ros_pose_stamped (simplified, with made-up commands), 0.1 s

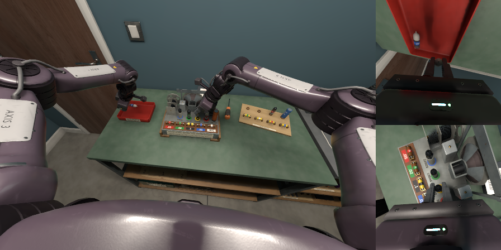R 589 10 130, 12 45 -89, 97 -25 0, 17. L 615 437 79, 15 47 -87, -98 0 -18, 17. Base. Camera 131 9 609, 60 6 -80, 11 -99 0
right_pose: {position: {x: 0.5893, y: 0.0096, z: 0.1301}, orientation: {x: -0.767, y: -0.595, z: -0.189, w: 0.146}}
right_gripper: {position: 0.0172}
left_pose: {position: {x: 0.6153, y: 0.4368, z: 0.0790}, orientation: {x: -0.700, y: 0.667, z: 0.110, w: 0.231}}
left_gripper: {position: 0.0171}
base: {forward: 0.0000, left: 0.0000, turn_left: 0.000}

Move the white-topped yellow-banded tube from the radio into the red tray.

right_pose: {position: {x: 0.5899, y: 0.0076, z: 0.1303}, orientation: {x: -0.767, y: -0.595, z: -0.188, w: 0.146}}
right_gripper: {position: 0.0002}
left_pose: {position: {x: 0.6159, y: 0.4366, z: 0.0727}, orientation: {x: -0.700, y: 0.667, z: 0.110, w: 0.231}}
left_gripper: {position: 0.0000}
